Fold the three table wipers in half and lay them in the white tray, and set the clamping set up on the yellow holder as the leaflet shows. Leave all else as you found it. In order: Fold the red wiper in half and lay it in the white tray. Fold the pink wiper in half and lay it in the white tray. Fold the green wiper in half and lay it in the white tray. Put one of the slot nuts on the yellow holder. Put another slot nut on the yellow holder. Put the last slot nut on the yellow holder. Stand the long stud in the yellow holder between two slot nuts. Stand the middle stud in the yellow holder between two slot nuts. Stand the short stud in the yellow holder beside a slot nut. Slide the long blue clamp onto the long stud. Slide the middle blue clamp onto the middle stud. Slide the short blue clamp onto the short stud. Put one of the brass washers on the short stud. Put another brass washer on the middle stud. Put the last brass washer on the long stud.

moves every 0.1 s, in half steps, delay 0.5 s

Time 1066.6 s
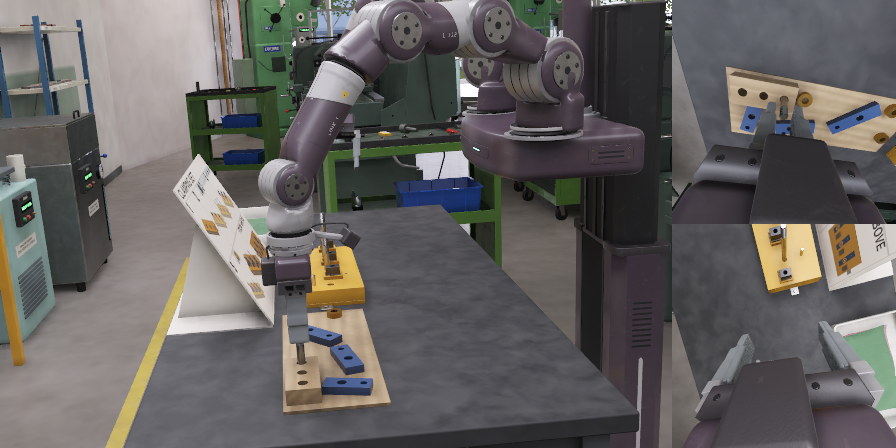C514 R490574707493588452400493501094e533473707 L475606519500600500494500600024e517497542

L503498500501500502492
hold
L503498500500500500500
hold
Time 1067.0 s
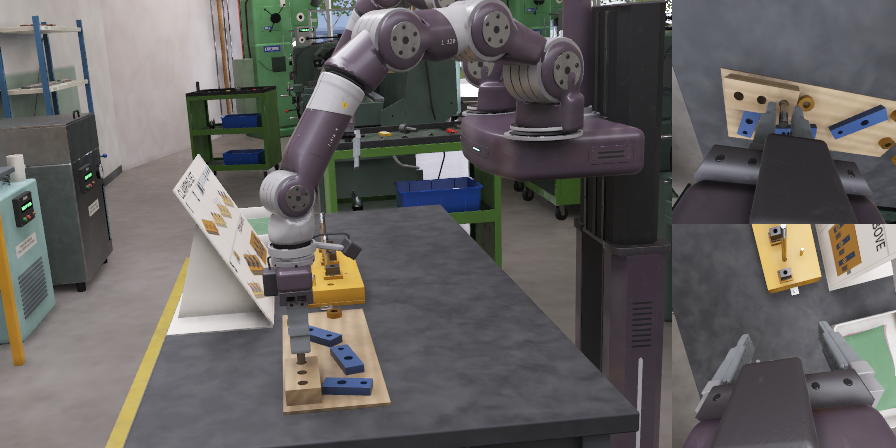C514 R490574707493588452400493501094e533473707 L475609520500600500494500600024e516500542

hold
hold
L502498499500500500493
hold
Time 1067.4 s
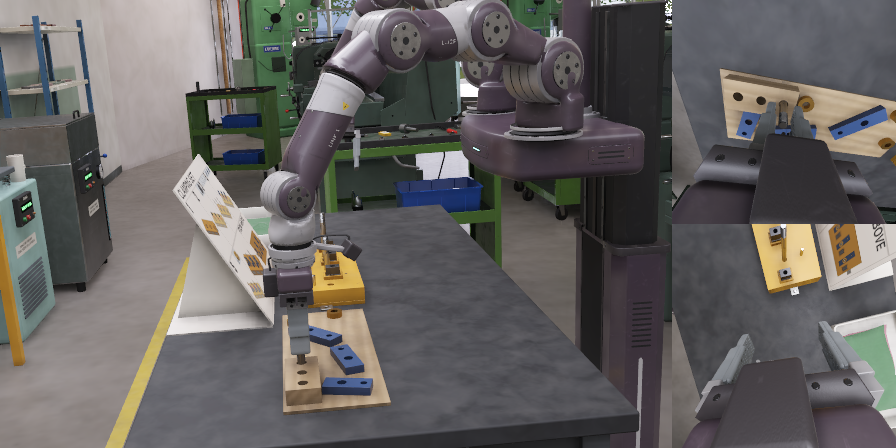C514 R490574707493588452400493501094e533473707 L475609520500600501494499600024e517500541

L502498499500500500496
hold
L501498502500500500496
hold
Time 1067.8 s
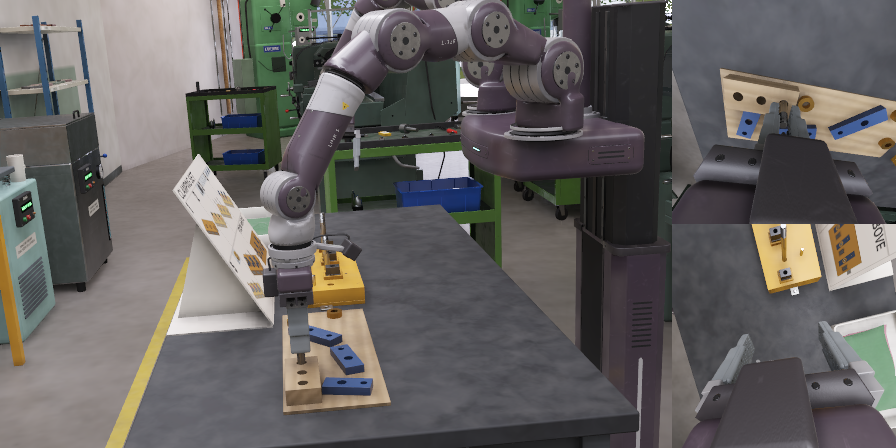C514 R490574707493588452400493501094e533473707 L475609520500600500494500600016e516500542

hold
hold
L503486500
L503470500
L502452499
